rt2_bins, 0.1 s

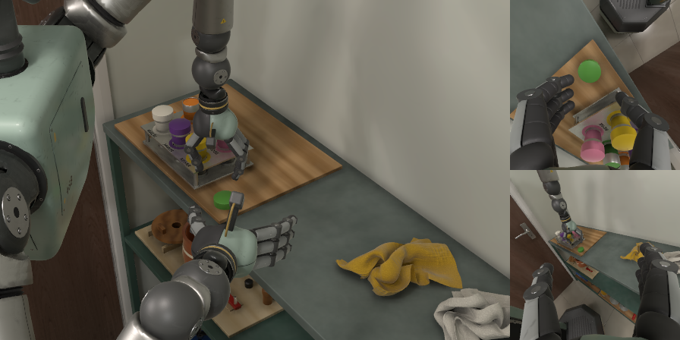R 386 -44 318, 15 94 -30, 97 -19 -13, 126, tips 0 -75 145, 23 74 147, 0 74 147, -23 74 147. L 297 421 96, 1 1 -100, -100 7 -1, 64, tips 0 41 145, 23 -39 147, 0 -41 147, -23 -40 147. Base. Camera 481 -1030 1122, -6 81 -58, 100 6 -2

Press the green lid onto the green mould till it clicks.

0 128 128 128 128 128 128 0 128 128 128 128 128 128 128 128 128 128 128 128 130 125 123 127 129 123 125 128 128 128 128 128 128 128 128 128 128 128 128 128 128 128
